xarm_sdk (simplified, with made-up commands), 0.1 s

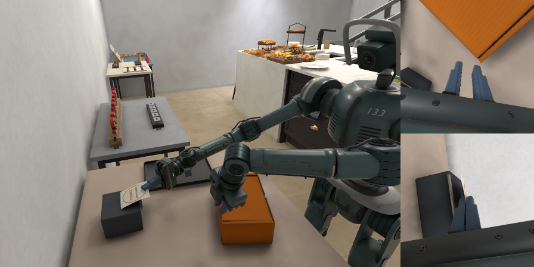R 799 -209 115, 90 42 -10, 10 4 99, 0. L 620 12 148, 4 -33 -94, -8 94 -33, 18. Base. Camera 878 512 657, -33 -84 -44, -92 38 -3
right.set_servo_cartesian([798.8, -209.0, 114.5, 96.0, -0.3, 114.7])
right.set_gripper_position(2)
left.set_servo_cartesian([620.3, 12.0, 147.9, -160.8, 0.5, -174.9])
left.set_gripper_position(142)
base.move(0.0, 0.0, 0.0)

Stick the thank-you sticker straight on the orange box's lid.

right.set_servo_cartesian([780.9, -227.2, 146.6, 96.3, -0.7, 113.7])
right.set_gripper_position(3)
left.set_servo_cartesian([612.4, 3.2, 149.0, -162.3, 0.8, -177.4])
left.set_gripper_position(196)
base.move(0.0, 0.2, 0.0)
